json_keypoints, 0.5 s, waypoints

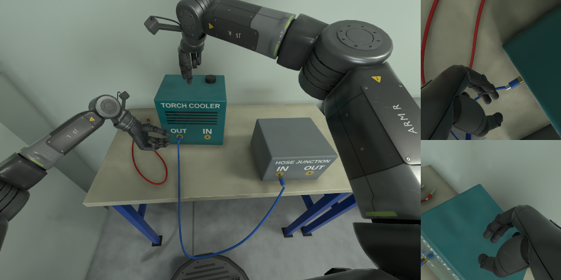R 632 -15 298, -3 1 -100, 99 16 -3, 25, tips 15 26 125, 23 67 126, 6 67 126, -10 40 66, -21 40 59. L 531 86 112, -6 -94 -33, -6 -33 94, 21, tips 15 -29 125, 24 -65 125, 6 -65 125, -10 -40 66, -22 -39 59. Base. Head -9 46. Camera 82 -9 562, 68 -11 -73, -15 -99 1
{"right": {"points": [635.4, -16.4, 417.7, 609.5, -18.9, 298.4, 654.3, -11.8, 297.1], "thumb": [15.5, 26.5, 124.6], "index": [23.5, 66.5, 125.6], "middle": [6.2, 67.0, 125.6], "ring": [-9.5, 40.4, 66.1], "little": [-21.4, 39.5, 59.1]}, "left": {"points": [539.1, 199.2, 151.7, 530.3, 79.4, 131.6, 532.6, 92.8, 92.9], "thumb": [15.2, -28.7, 124.5], "index": [23.5, -64.6, 125.4], "middle": [6.3, -64.9, 124.9], "ring": [-9.8, -40.2, 65.7], "little": [-21.6, -39.5, 59.4]}, "base": [0.0, 0.0, 0.000], "head": [-0.151, 0.798]}

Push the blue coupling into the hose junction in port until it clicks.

{"right": {"points": [566.7, -164.0, 381.4, 537.5, -157.1, 263.0, 582.7, -160.7, 260.4], "thumb": [15.4, 26.0, 124.5], "index": [24.2, 66.4, 125.6], "middle": [6.3, 66.9, 125.6], "ring": [-9.5, 40.4, 66.2], "little": [-21.1, 39.6, 59.2]}, "left": {"points": [420.4, 52.1, 157.4, 416.0, -68.0, 138.1, 418.2, -54.8, 99.1], "thumb": [15.1, -29.1, 124.5], "index": [23.6, -64.5, 125.5], "middle": [6.3, -64.8, 124.9], "ring": [-9.9, -40.1, 65.5], "little": [-20.8, -38.7, 60.0]}, "base": [0.0, -0.1, 0.000]}
